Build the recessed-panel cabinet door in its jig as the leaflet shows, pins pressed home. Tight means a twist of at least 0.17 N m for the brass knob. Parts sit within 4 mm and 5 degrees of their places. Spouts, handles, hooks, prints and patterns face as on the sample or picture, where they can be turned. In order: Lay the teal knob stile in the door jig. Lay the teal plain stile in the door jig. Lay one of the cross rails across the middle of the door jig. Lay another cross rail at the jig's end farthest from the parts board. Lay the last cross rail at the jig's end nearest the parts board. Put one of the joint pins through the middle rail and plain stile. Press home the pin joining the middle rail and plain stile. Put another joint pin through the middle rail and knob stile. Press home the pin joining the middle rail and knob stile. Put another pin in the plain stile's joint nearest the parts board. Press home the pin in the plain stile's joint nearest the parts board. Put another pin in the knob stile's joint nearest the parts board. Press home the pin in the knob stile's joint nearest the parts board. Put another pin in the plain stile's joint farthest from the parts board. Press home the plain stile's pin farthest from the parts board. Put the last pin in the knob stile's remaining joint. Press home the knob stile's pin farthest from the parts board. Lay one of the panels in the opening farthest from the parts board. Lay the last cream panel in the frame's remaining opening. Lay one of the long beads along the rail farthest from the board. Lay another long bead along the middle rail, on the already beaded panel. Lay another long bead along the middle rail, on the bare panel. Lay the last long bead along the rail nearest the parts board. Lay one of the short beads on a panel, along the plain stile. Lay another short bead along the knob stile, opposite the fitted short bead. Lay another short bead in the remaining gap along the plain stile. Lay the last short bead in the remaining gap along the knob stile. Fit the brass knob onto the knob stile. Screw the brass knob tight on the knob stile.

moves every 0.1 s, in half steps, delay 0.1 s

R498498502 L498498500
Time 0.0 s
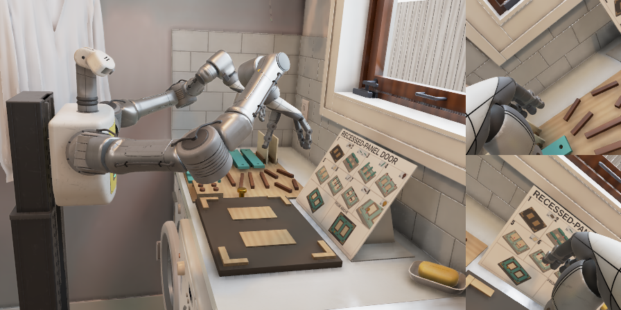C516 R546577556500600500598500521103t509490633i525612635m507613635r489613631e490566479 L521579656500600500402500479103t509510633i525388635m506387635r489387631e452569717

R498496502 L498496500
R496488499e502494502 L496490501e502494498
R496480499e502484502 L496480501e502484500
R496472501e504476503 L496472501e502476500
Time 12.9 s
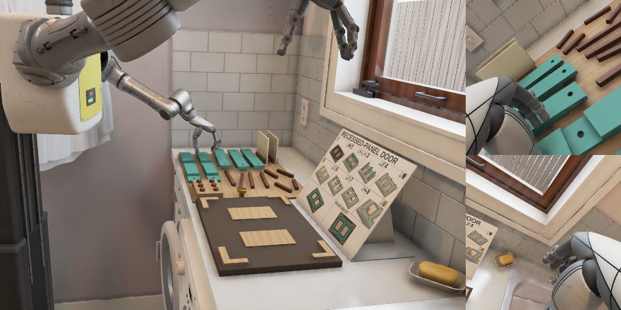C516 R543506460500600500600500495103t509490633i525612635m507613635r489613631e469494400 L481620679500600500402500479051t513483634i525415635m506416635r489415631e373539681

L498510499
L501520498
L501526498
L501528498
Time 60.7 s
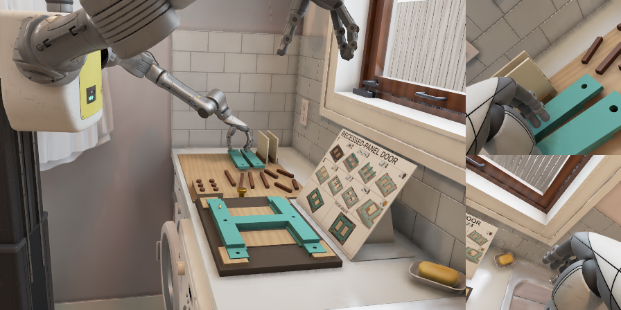C516 R543506460500600500600500495103t509490633i525612635m507613635r489613631e469493399 L516620691500600500402500482050t513483634i525416636m507416636r489415631e410534684

hold
hold
hold
L498498495
hold
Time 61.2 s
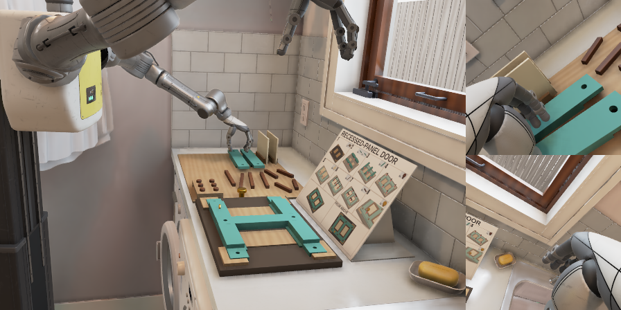C516 R543506460500600500600500495103t509490633i525612635m507613635r489613631e469493399 L516620691500600500402500482050t513483634i525416636m507416636r489415631e409534684

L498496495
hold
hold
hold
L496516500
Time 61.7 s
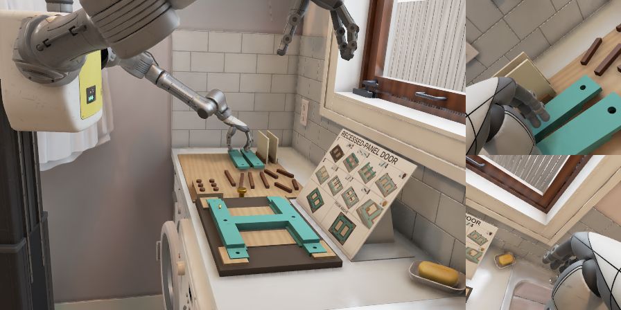C516 R543506460500600500600500495103t509490633i525612635m507613635r489613631e469493399 L516620691500600500402500482050t513483634i525416636m507416636r489415631e409534683

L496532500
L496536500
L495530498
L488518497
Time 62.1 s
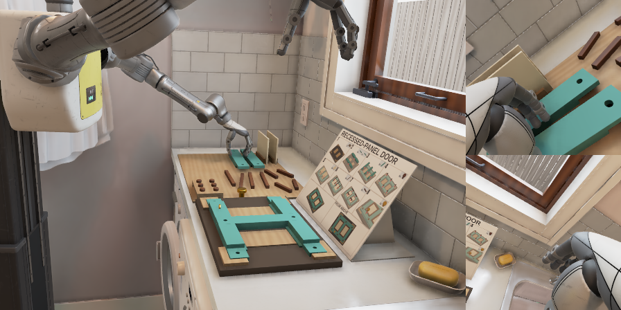C516 R543506460500600500600500495103t509490633i525612635m507613635r489613631e469493399 L516626691500600500402500482050t513483634i525416636m507416636r489415631e410538682

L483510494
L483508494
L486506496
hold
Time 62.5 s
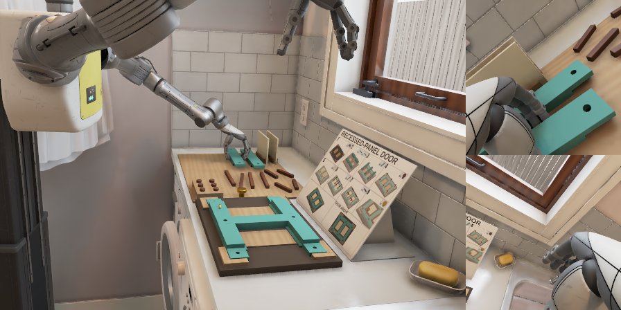C516 R543506460500600500600500495103t509490633i525612635m507613635r489613631e469493399 L513629690500600500402500482051t513483634i525416636m507416636r489415631e408541682

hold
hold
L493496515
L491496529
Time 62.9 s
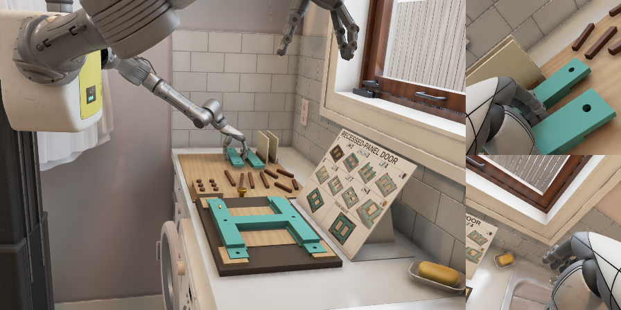C516 R543506460500600500600500495103t509490633i525612635m507613635r489613631e469493400 L512630690500600500402500482050t513483634i525416636m507416636r489415631e407541682

L492496533
L492498527
L493498515
hold
